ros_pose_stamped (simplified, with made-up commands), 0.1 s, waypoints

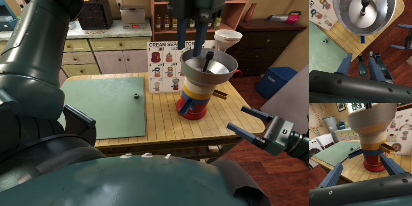R 443 -93 196, 31 93 -17, 95 -32 0, 99. L 417 123 395, 13 -7 -99, -38 -93 1, 44. Base. Head 31 48. Camera 97 40 527, 58 34 -74, 51 -86 0
right_pose: {position: {x: 0.4428, y: -0.0928, z: 0.1960}, orientation: {x: -0.622, y: -0.447, z: -0.522, w: 0.376}}
right_gripper: {position: 0.0993}
left_pose: {position: {x: 0.4167, y: 0.1226, z: 0.3952}, orientation: {x: 0.979, y: -0.191, z: 0.071, w: 0.020}}
left_gripper: {position: 0.0439}
base: {forward: 0.0000, left: 0.0000, turn_left: 0.000}
head: {pan: 0.534, tilt: 0.838}

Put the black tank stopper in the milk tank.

finished: true
